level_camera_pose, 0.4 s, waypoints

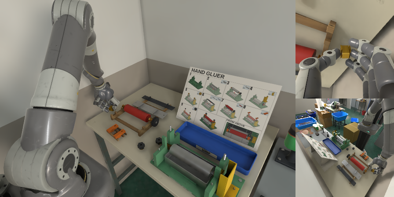R -293 615 874, 8 97 24, -93 -2 37, 20, tips 0 -21 175, 30 17 177, 0 22 179, -30 13 177. Base. Camera 1518, -6 55 83, 99 10 0
R427654468508597524407498537020t500500500i500500500m500500500r500500500 B500500500

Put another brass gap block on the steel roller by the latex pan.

R439638461506596528410493542005t500508498m500489497r500499500
